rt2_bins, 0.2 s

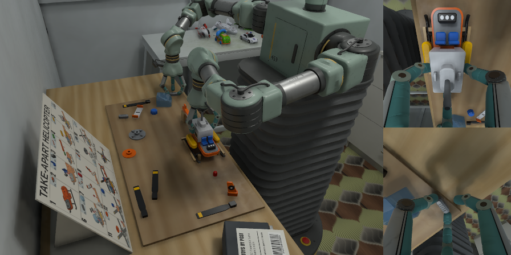R 360 -407 26, 0 0 -100, -97 -23 0, 38, tips 0 -29 146, 20 12 145, -25 15 147. L 385 -32 88, 0 0 -100, 87 49 0, 65, tips 0 41 147, 35 -20 147, -35 -20 147. Base. Camera 734 745 686, -31 -75 -58, -93 37 2

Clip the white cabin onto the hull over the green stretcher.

0 128 128 128 128 128 128 213 128 128 128 128 128 128 128 128 128 128 128 125 128 128 128 164 128 128 128 128 128 128 128 128 128 128 128 128
